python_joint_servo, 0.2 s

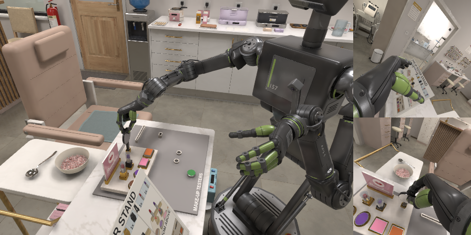R joints 47 50 -47 94 27 -74 85, 602 -340 153, 27 19 -95, 71 -70 6, 3, tips 15 36 124, 24 55 126, 7 54 126, -10 42 56, -22 42 51. L joints 24 14 -17 140 -10 -81 95, 506 151 379, 79 -54 -29, -60 -78 -17, 96, tips 15 12 123, 21 -106 124, 4 -106 125, -13 -107 122, -28 -104 102. Torso joints 450. Base. Camera 860 415 738, -47 -69 -56, -84 55 2
right.servo_j([0.823, 0.865, -0.818, 1.640, 0.476, -1.285, 1.489])
right.gripper.move(0.003)
right.move_thumb(0.015, 0.036, 0.124)
right.move_index(0.024, 0.055, 0.126)
right.move_middle(0.007, 0.054, 0.126)
right.move_ring(-0.010, 0.042, 0.056)
right.move_little(-0.022, 0.042, 0.051)
left.servo_j([0.414, 0.244, -0.302, 2.436, -0.175, -1.410, 1.654])
left.gripper.move(0.096)
left.move_thumb(0.015, 0.012, 0.123)
left.move_index(0.021, -0.106, 0.124)
left.move_middle(0.004, -0.106, 0.125)
left.move_ring(-0.013, -0.107, 0.122)
left.move_little(-0.028, -0.104, 0.102)
torso.move(0.450)
base.move(0.000, 0.000, 0.000)

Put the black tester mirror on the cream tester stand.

right.servo_j([0.821, 0.865, -0.818, 1.641, 0.475, -1.284, 1.491])
right.gripper.move(0.000)
right.move_thumb(0.015, 0.044, 0.122)
right.move_index(0.023, 0.051, 0.124)
right.move_middle(0.007, 0.050, 0.124)
right.move_ring(-0.010, 0.043, 0.056)
right.move_little(-0.021, 0.041, 0.051)
